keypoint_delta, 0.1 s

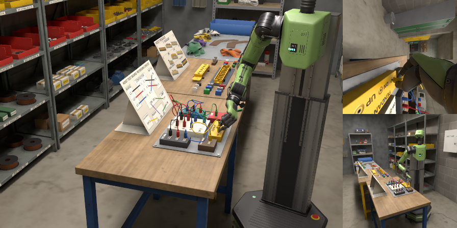R 245 812 1724, -68 70 -21, 27 -3 -96, 0, tips 15 36 124, 17 58 125, 7 45 62, -10 43 56. Base. Camera 1676, 0 40 92, 100 -1 0

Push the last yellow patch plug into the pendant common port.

R499505500499502508501502499t504529487i505471485m500500500r500500500
